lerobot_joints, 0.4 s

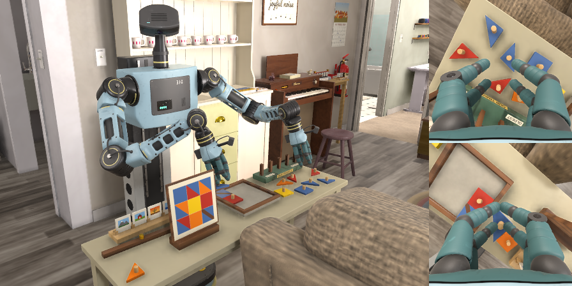R joints 36 22 -39 112 40 -99 104, 485 -63 909, 30 24 -92, 61 -79 -1, 0, tips 19 -7 131, 19 6 130, -19 12 131, -19 -12 132. L joints 28 46 -23 101 -143 95 -39, 533 366 874, 31 18 -93, 50 -87 0, 31, tips 19 24 131, 19 -23 131, -19 -23 131, -19 23 131. Torso joints 680. Base. Camera 1298 -841 1407, -70 64 -31, 68 74 0
{"right_j1.pos": 36.1, "right_j2.pos": 22.1, "right_j3.pos": -39.4, "right_j4.pos": 112.2, "right_j5.pos": 40.0, "right_j6.pos": -99.5, "right_j7.pos": 103.9, "right_grip.pos": 0, "right_thumb_x.pos": 18.6, "right_thumb_y.pos": -7.2, "right_thumb_z.pos": 130.6, "right_index_x.pos": 18.6, "right_index_y.pos": 6.0, "right_index_z.pos": 130.4, "right_middle_x.pos": -18.6, "right_middle_y.pos": 12.0, "right_middle_z.pos": 131.5, "right_ring_x.pos": -18.6, "right_ring_y.pos": -12.2, "right_ring_z.pos": 131.5, "left_j1.pos": 27.9, "left_j2.pos": 46.4, "left_j3.pos": -22.5, "left_j4.pos": 101.1, "left_j5.pos": -143.4, "left_j6.pos": 94.8, "left_j7.pos": -38.6, "left_grip.pos": 27, "left_thumb_x.pos": 18.6, "left_thumb_y.pos": 23.5, "left_thumb_z.pos": 130.8, "left_index_x.pos": 18.6, "left_index_y.pos": -23.2, "left_index_z.pos": 131.3, "left_middle_x.pos": -18.6, "left_middle_y.pos": -23.3, "left_middle_z.pos": 131.3, "left_ring_x.pos": -18.6, "left_ring_y.pos": 23.1, "left_ring_z.pos": 131.2, "t1.pos": 679.6, "forward.pos": 0.0, "left.pos": 0.0, "turn_left.pos": 0.0}

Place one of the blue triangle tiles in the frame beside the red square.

{"right_j1.pos": 42.6, "right_j2.pos": 11.3, "right_j3.pos": -45.3, "right_j4.pos": 89.2, "right_j5.pos": 37.5, "right_j6.pos": -87.6, "right_j7.pos": 93.4, "right_grip.pos": 0, "right_thumb_x.pos": 18.6, "right_thumb_y.pos": -5.1, "right_thumb_z.pos": 129.9, "right_index_x.pos": 18.6, "right_index_y.pos": 2.6, "right_index_z.pos": 128.7, "right_middle_x.pos": -18.6, "right_middle_y.pos": 5.8, "right_middle_z.pos": 129.4, "right_ring_x.pos": -18.6, "right_ring_y.pos": -5.9, "right_ring_z.pos": 129.4, "left_j1.pos": 27.8, "left_j2.pos": 46.5, "left_j3.pos": -22.5, "left_j4.pos": 101.2, "left_j5.pos": -143.3, "left_j6.pos": 94.8, "left_j7.pos": -38.6, "left_grip.pos": 27, "left_thumb_x.pos": 18.6, "left_thumb_y.pos": 23.5, "left_thumb_z.pos": 131.2, "left_index_x.pos": 18.6, "left_index_y.pos": -23.7, "left_index_z.pos": 131.4, "left_middle_x.pos": -18.6, "left_middle_y.pos": -23.3, "left_middle_z.pos": 131.5, "left_ring_x.pos": -18.6, "left_ring_y.pos": 23.1, "left_ring_z.pos": 131.3, "t1.pos": 679.6, "forward.pos": -0.1, "left.pos": 0.2, "turn_left.pos": 0.0}
